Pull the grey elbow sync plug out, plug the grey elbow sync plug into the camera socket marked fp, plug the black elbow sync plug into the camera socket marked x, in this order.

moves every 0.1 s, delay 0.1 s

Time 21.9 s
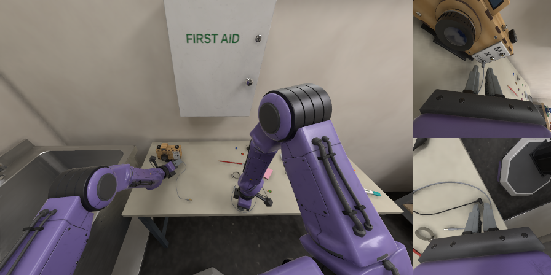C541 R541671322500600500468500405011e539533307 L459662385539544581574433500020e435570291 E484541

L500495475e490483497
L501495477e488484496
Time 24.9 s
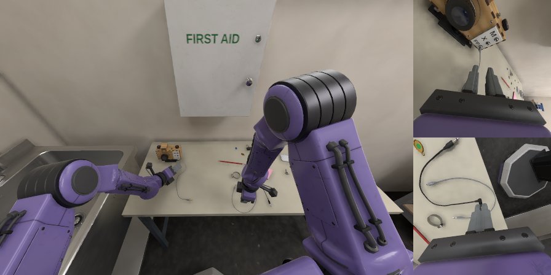C541 R544658326500600500477500403003e537525299 L461659373542540581568427500020e429563290 E484541

R520443520498515501500e495480467 L505495493500500492500
R520441518498517502500e496483468 L505495492500500492500
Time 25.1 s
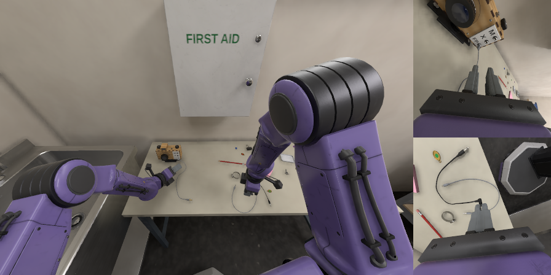C541 R547649330499600499471499404003e535520292 L461658372544538581565424501020e427563289 E484541

R520440517498518502500e498486471 L504495492500500492500
R519440516498518502500e500488474 L504494492501500492500
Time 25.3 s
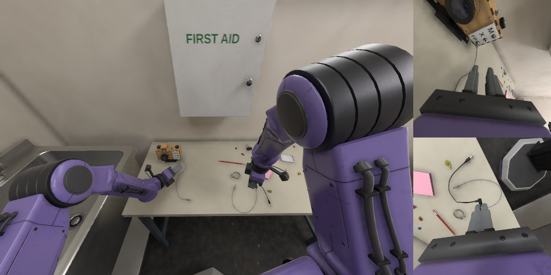C541 R551639334498600499461498408003e535517286 L463657371546536581561421501020e426563289 E484541

R517441514498518502500e501490478 L504494492501500492500
R513444510498517502500e501491479 L504494492500500492500
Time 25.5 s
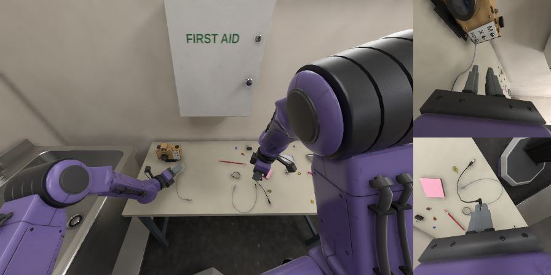C541 R554628337496600498451496413003e535514281 L463656369548534581557418501020e425562289 E484541

R508447506498516502500e500493479 L504495492500500492500
R505449503498515502500e500494480 L505494492500500492500
